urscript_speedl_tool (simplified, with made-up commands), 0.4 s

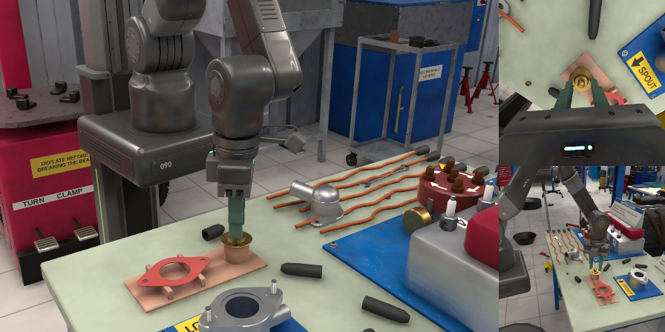R -17 396 698, -1 100 0, -6 0 -100, 32. Camera 465, 0 39 92, 100 -1 0

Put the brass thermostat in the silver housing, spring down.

speedl(in_tool([-0.001, -0.001, 0.023, 0.00, 0.00, 0.00]), a=5)
rq_move(180)
